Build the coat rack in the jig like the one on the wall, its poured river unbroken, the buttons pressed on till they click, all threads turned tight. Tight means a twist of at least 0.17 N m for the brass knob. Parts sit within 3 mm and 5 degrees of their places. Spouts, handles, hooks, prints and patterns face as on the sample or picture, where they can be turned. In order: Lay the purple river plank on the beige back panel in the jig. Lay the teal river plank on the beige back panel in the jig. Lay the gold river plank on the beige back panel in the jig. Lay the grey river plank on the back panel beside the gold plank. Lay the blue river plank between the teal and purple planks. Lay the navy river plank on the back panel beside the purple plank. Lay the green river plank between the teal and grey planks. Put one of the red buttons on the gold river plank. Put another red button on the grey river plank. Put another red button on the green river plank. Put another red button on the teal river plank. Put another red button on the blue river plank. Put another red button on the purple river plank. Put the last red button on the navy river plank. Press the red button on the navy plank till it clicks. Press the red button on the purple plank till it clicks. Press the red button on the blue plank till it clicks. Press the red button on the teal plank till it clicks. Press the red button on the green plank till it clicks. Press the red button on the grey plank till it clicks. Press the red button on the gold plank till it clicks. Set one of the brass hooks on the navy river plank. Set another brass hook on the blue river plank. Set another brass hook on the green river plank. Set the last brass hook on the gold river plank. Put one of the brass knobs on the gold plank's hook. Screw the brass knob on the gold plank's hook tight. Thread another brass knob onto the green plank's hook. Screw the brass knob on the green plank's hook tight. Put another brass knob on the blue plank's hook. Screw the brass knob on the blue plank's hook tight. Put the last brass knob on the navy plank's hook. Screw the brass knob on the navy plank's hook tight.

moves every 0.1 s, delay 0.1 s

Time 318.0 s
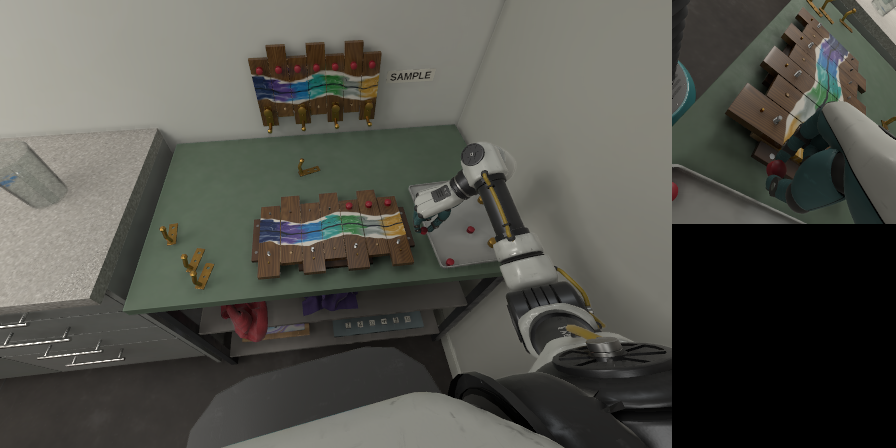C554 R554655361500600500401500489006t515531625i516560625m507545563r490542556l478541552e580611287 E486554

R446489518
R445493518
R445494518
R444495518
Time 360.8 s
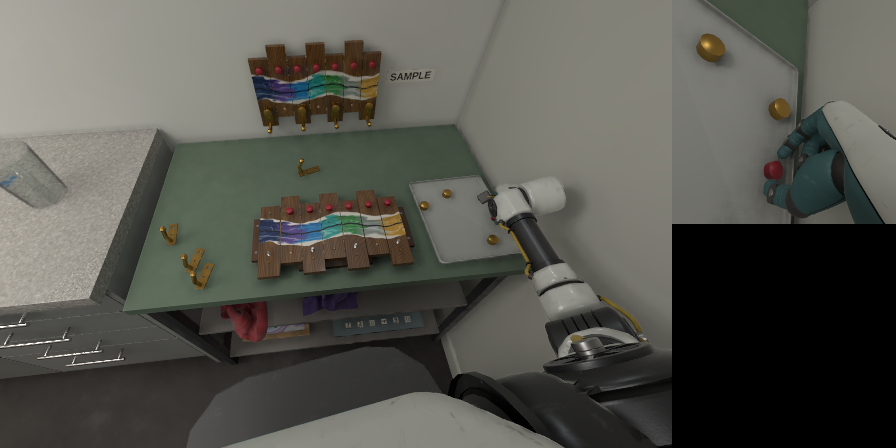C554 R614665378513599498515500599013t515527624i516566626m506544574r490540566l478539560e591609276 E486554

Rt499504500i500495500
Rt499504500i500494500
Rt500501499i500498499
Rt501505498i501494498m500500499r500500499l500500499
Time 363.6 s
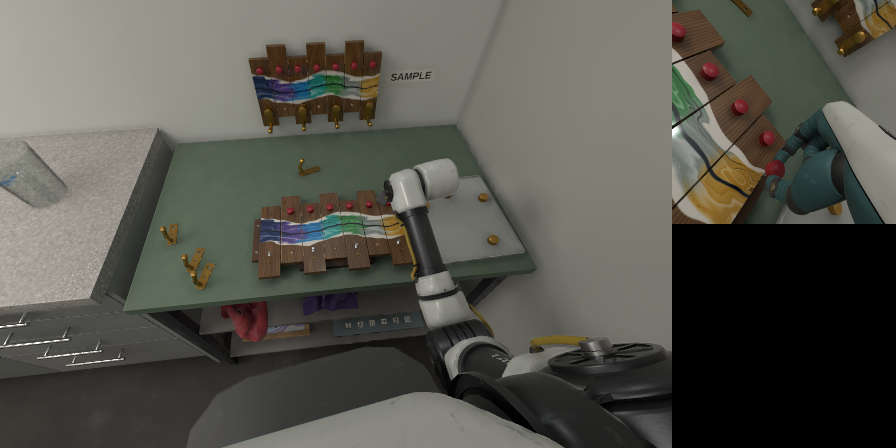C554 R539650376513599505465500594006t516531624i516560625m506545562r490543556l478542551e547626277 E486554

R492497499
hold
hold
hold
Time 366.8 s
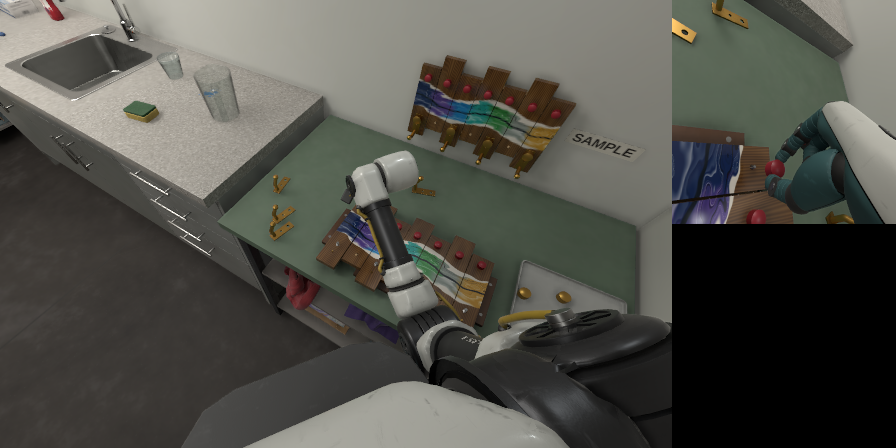C554 R513649380512599507450500587006t516531624i516560625m506545562r490543556l478542551e537626284 E477554

hold
hold
hold
hold
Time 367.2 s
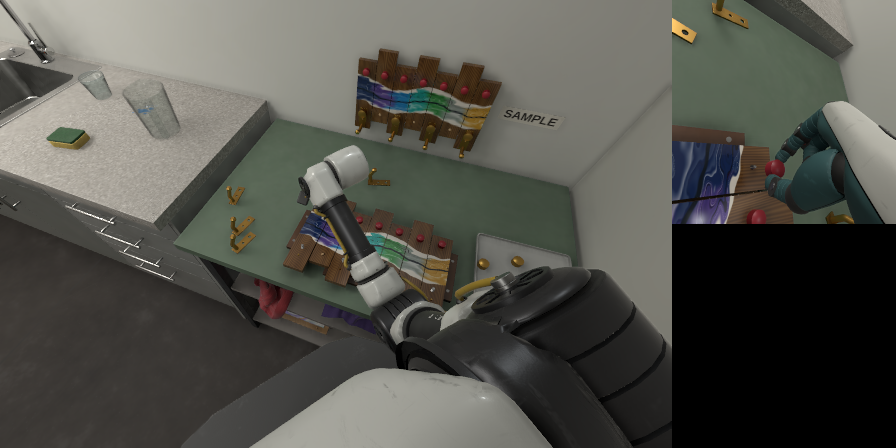C554 R490649380511599508437500578006t516531624i516560625m506545562r490543556l478542551e529626289 E469554

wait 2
R499499499
R499505499
R499511499
R498507498
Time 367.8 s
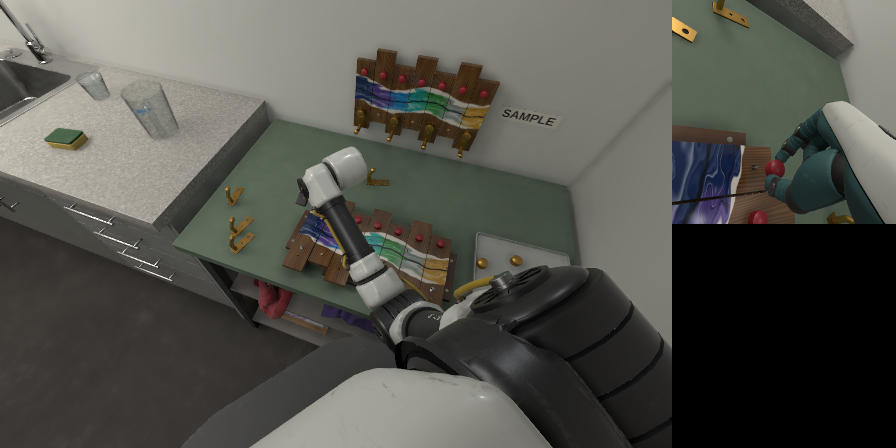C554 R490652381511599508437500578006t516531624i516560625m506545562r490543556l478542551e529627288 E469554

R495498498500499500500
R494500499
R495507499
R498507499
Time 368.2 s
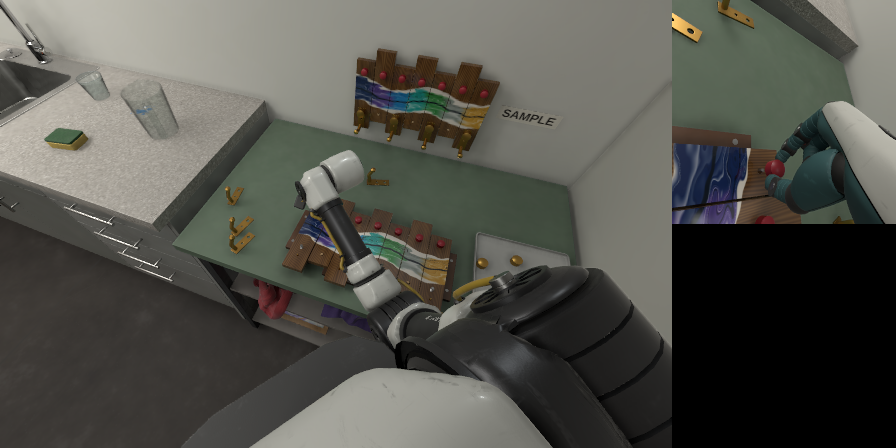C554 R489654380511599508437500577006t516531624i516560625m506545562r490543556l478542551e527627288 E469554

hold
hold
hold
R500502499
R500505500
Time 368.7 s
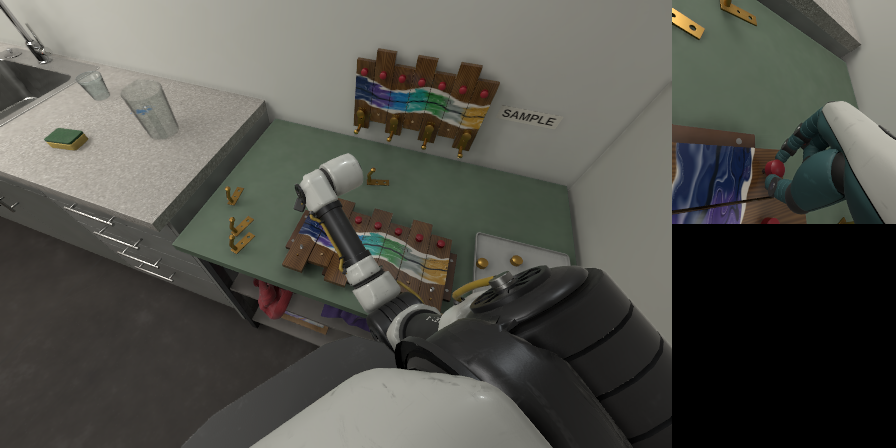C554 R488654380511599508437500577006t516531624i516560625m506545562r490543556l478542551e527627288 E469554

R500505500
R500502499
R500501499
R499501499
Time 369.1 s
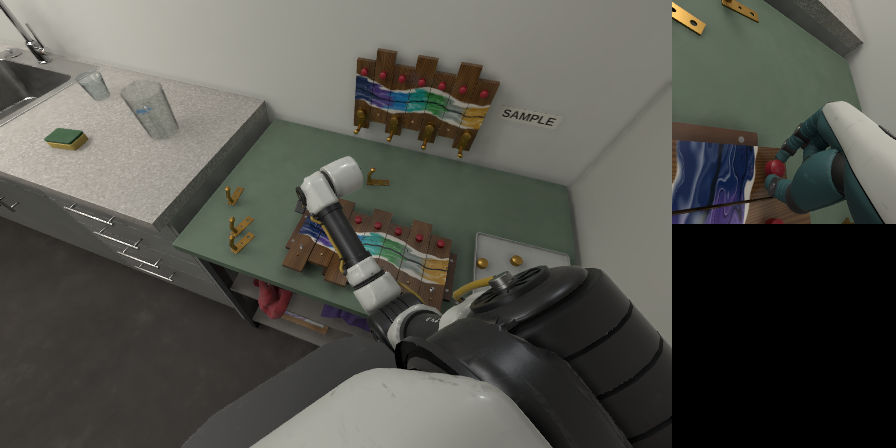C554 R489657381511599508437500577006t516531624i516560625m506545562r490543556l478542551e528627287 E469554

hold
hold
hold
R500500499t500506499i500494499
R500501499t501500500i500499500
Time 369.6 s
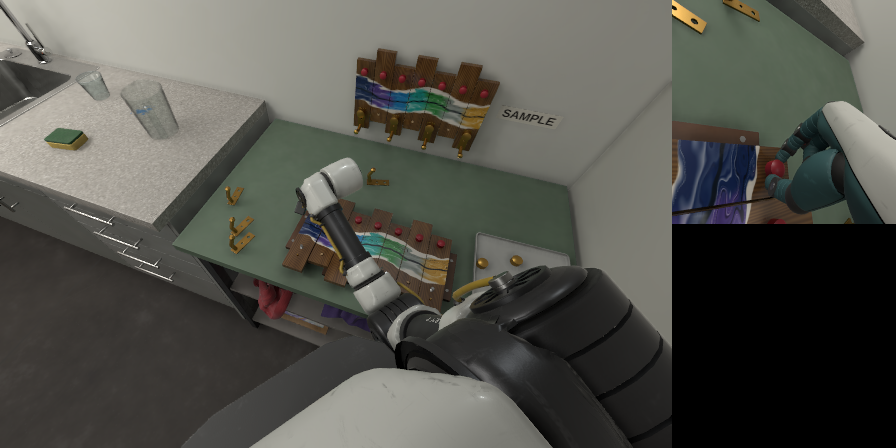C554 R489657381511599508437500577006t516531624i516560625m506545562r490543556l478542551e528627287 E469554

R500499499t500498500i500502500
R500496499t500496500i500504500
R499491499t499490499i500511499m500500502r500499502l500499501
R499487498t499489500i500512500m500497504r500497503l501498505
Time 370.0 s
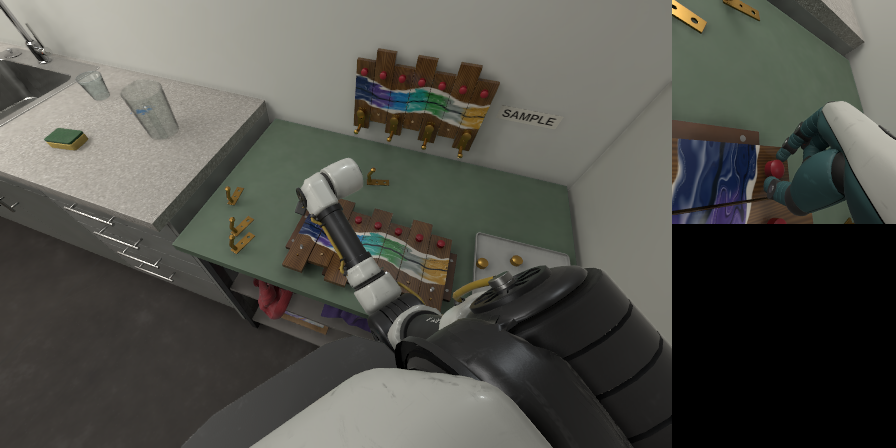C554 R489657381511599508437500577012t516528625i516564626m506545562r490543556l478542551e528627287 E469554

R499485499t499493500m500498508r500499505l500499503
R500487499i499503500m500499507r500499503l501499505
R500491499m500501506r500500502l501499504
Rm500501504r500500502
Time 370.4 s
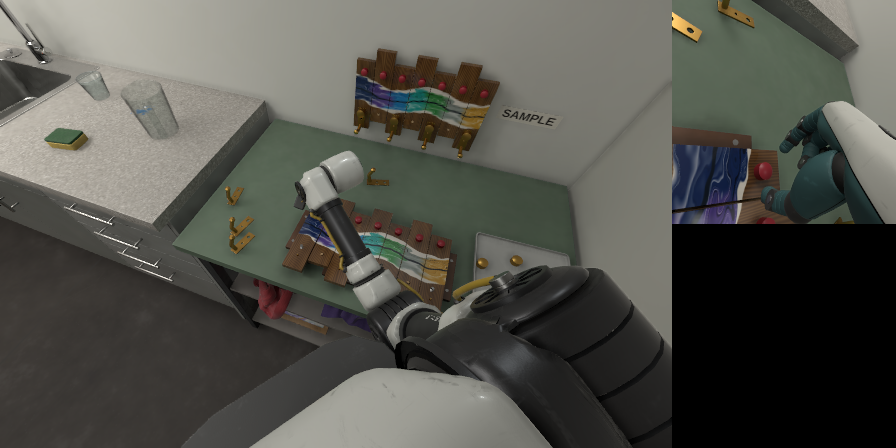C554 R489652381511599508437500577024t515519624i515574625m506543571r490541561l479540557e528627288 E469554

Rr500500502l500499502
Rr500500502
Rr500500502l500500501
Rt504502500i500504500m500500502
Rt529517498i500515500m499500514r500497505l501500502
Rt549537485i502545490m497529546r499506533l500499513
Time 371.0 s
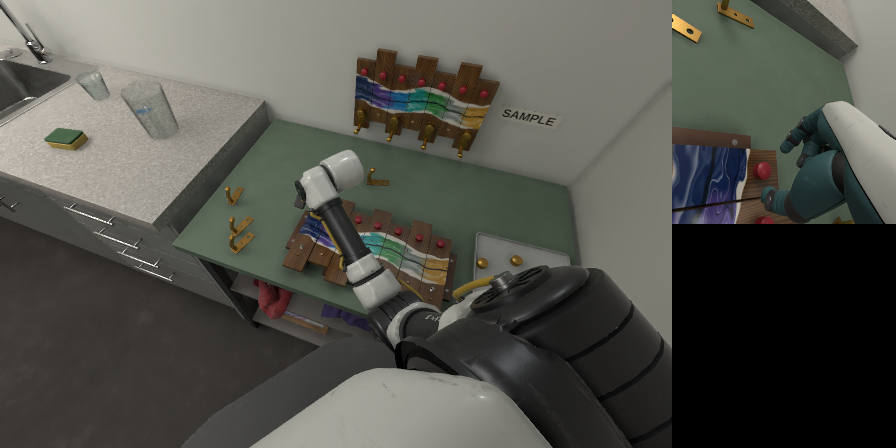C554 R489652381511599508437500577025t516519624i515575625m506544574r490541564l478539559e527627288 E469554

Rt546556468i507556478m497581543r494546555l493522540
Rt518563457i510545476m499601513r494599530l484562538
Rt489552462i509524482m501574485r495594499l481581508
Rt483529479i506511490m501531482r495556478l485557488
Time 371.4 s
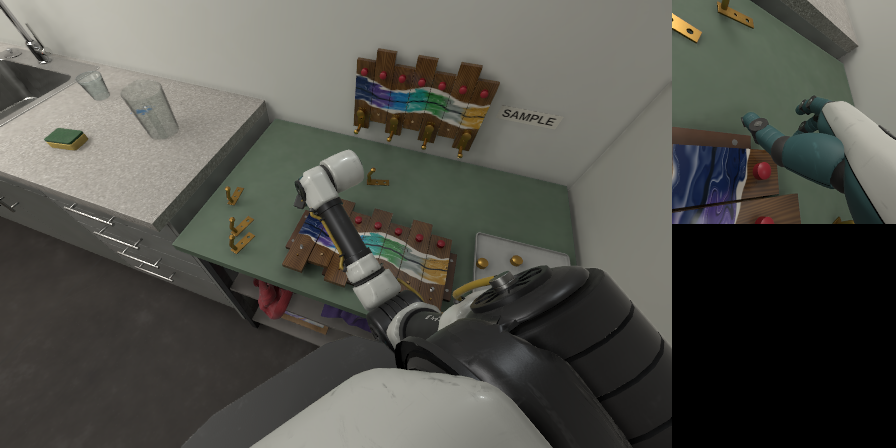C554 R489652381511599508437500577033t572586586i523636604m504633618r485611619l467579605e527627288 E469554

Rt492508495i501501499m500507495r499513490l495518490
Rt499493506i494479518m499479513r499495504l498502499
Rt496479513i491445530m499431515r501455520l502485509
Rt485466512i492419522m501404481r505413501l511444508
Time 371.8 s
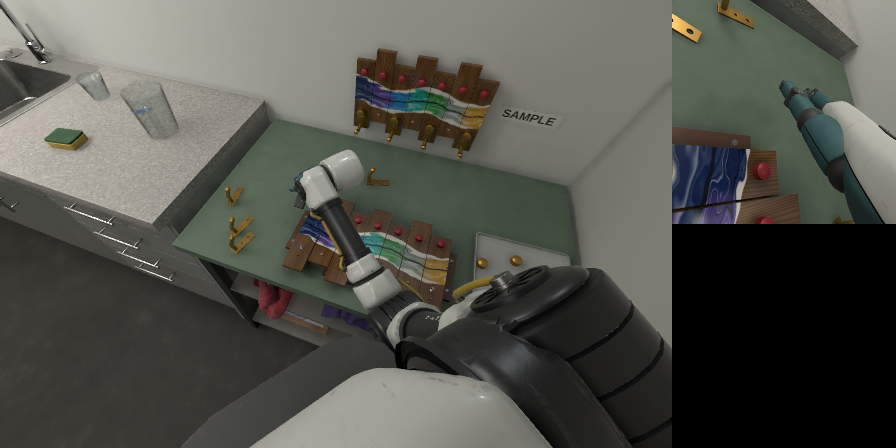C554 R489652381511599508437500577018t558599580i522630611m503633618r483636606l458616592e527627288 E469554

Rt472457502i497434508m503426454r507413463l518426479
Rt471461494i501465498m502467456r505449447l514445459
Rt481477494i501489498l510480463
Rt492490496m500499493
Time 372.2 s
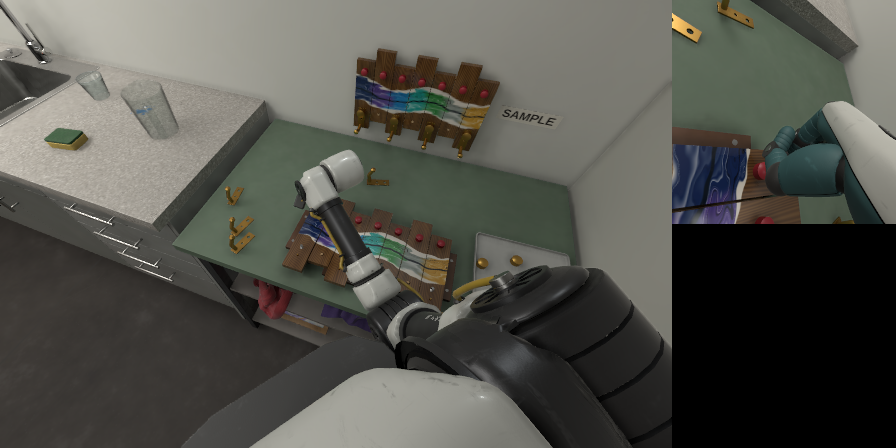C554 R489652381511599508437500577000t528551584i517555626m506544578r490540573l476539569e527627288 E469554

Rt496495498i500495499m500500497r500500496l501500495
R500499499499500501500t497497499i500494498
R502501499497499504500
R504503500495499507500
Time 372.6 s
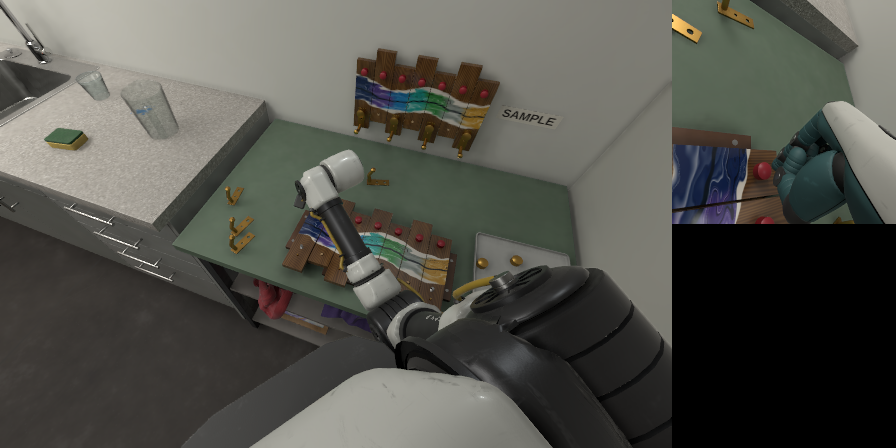C554 R489652381510599507436500577000t522545581i517549625m506544574r490540566l478539560e529626289 E469554

R504503499494500508500
R503504499495500506500
R501506499
R500507500
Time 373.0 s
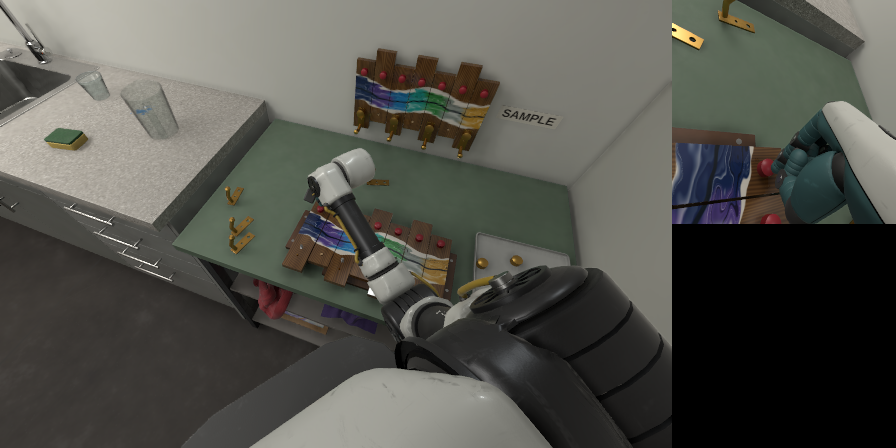C554 R490655380500600500436500577000t521545581i517548624m506544574r490540566l478539560e535626291 E469554

R500507501
R501509502
R502511502
R502511501
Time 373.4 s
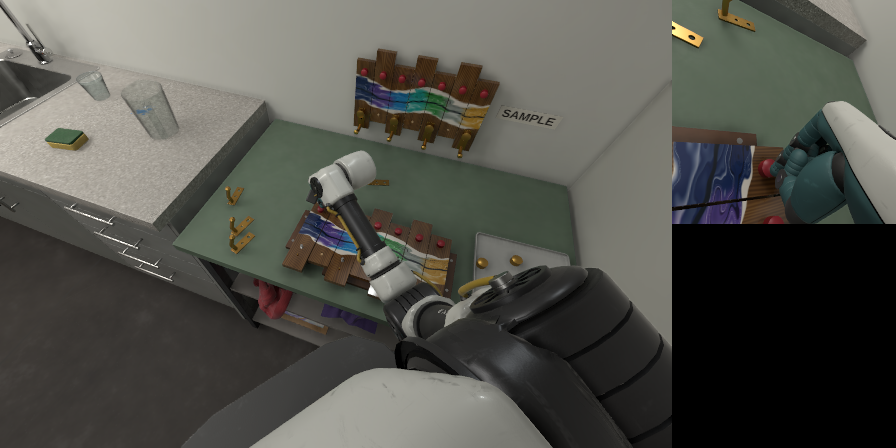C554 R490656382500600501436499577000t521545581i518544623m506544574r490540566l478539560e535626292 E469554

Ri499506503
Ri499508503
Ri498509504
Ri498511504
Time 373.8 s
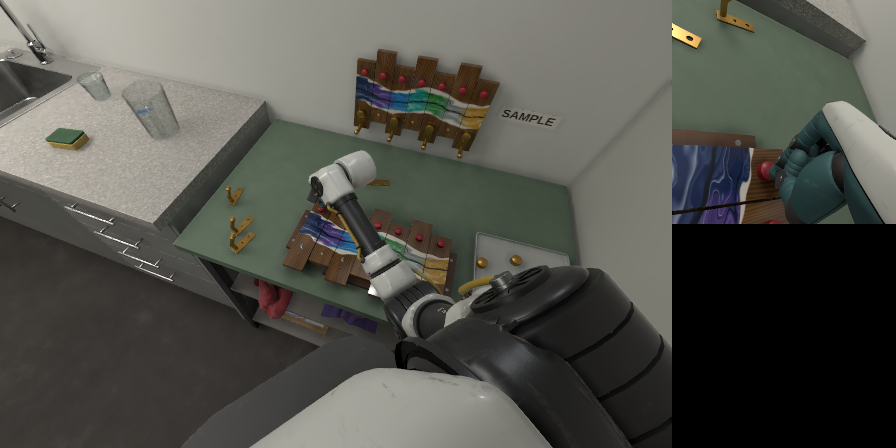C554 R490657383499600501436499577000t521544580i519541622m506544574r490540566l478539560e535625293 E469554

R502509499t500501500i498511504
R502504496i498512504
R501498494
R500499495i498511503
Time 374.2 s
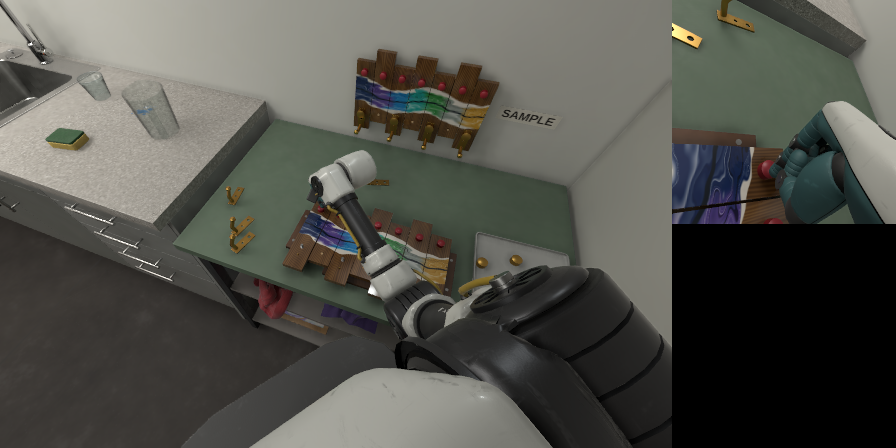C554 R490656382499600500436499577000t521544581i518544623m506544574r490540566l478539560e535626293 E469554

R500500498i498510502
R505492496
R513483493
R523484490i500501500
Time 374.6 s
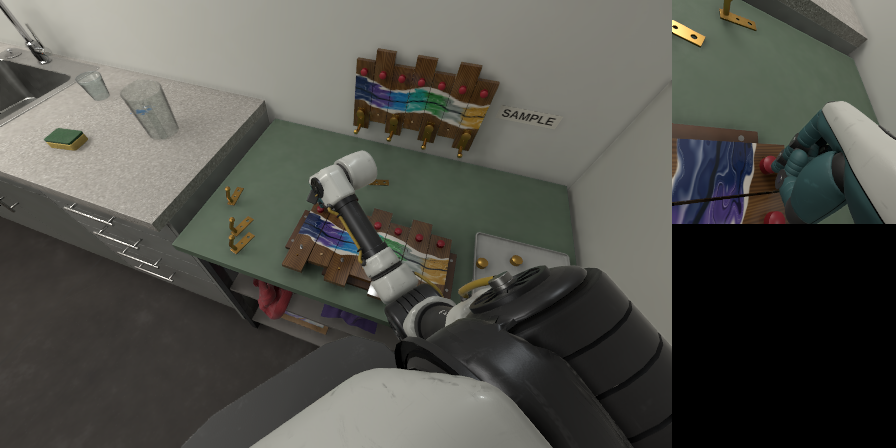C554 R491655380500600500436500577000t521544581i517551625m506544574r490540566l478539560e536626291 E469554

R530494487i500497499
R525503489
R516507493
R506509497
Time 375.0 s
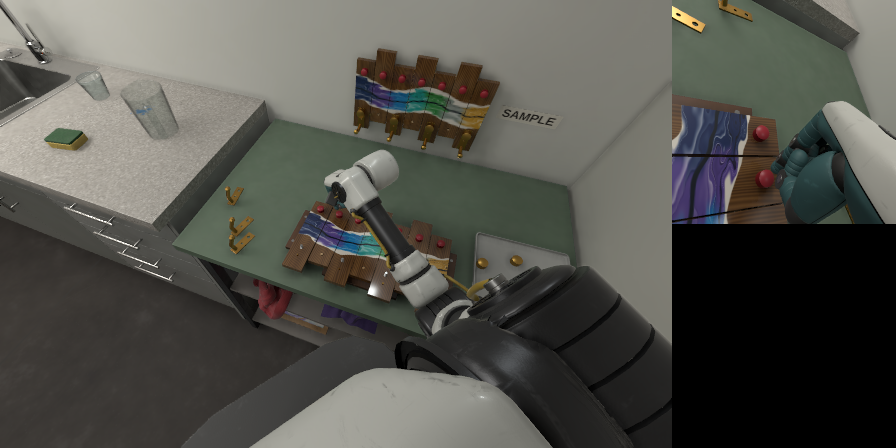C554 R501652376500600500436500577000t521544580i517547624m506544574r490540566l478539560e550625289 E469554

R501509500
R499508502
R500507502
R501509502i500502501
